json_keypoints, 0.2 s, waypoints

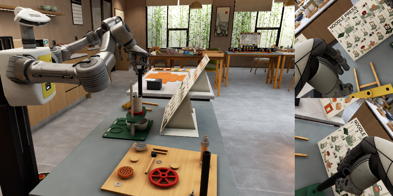R 619 -89 294, 1 -1 -100, 90 44 1, 13, tips 16 35 134, 25 64 135, 7 64 135, -11 47 60. L 551 203 333, 0 0 -100, -95 32 0, 28, tips 15 -29 134, 25 -73 135, 7 -73 135, -11 -43 71. Base. Camera 511 -1221 492, 12 95 -29, 99 -13 -1
{"right": {"points": [617.6, -88.6, 414.1, 603.8, -96.9, 294.0, 633.8, -82.1, 294.2], "thumb": [16.0, 34.8, 134.1], "index": [25.3, 64.2, 135.5], "middle": [6.6, 64.4, 135.0], "ring": [-10.6, 46.9, 60.3]}, "left": {"points": [551.7, 202.9, 453.1, 528.7, 210.4, 333.2, 574.3, 195.0, 333.1], "thumb": [15.0, -28.5, 133.9], "index": [25.4, -72.7, 135.1], "middle": [6.9, -73.0, 135.3], "ring": [-10.5, -43.4, 71.1]}, "base": [0.0, 0.0, 0.000]}

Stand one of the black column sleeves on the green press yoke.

{"right": {"points": [617.7, -88.8, 381.2, 609.8, -94.2, 261.1, 627.8, -85.4, 261.2], "thumb": [13.0, 52.7, 128.1], "index": [23.5, 56.3, 132.1], "middle": [6.6, 54.7, 130.3]}, "left": {"points": [551.7, 202.6, 453.1, 528.7, 210.3, 333.2, 574.3, 194.8, 333.1], "thumb": [15.0, -28.0, 133.9], "index": [25.1, -72.6, 135.6], "middle": [6.9, -73.6, 135.0], "ring": [-10.5, -43.5, 70.8]}, "base": [-0.2, 0.0, 0.000]}
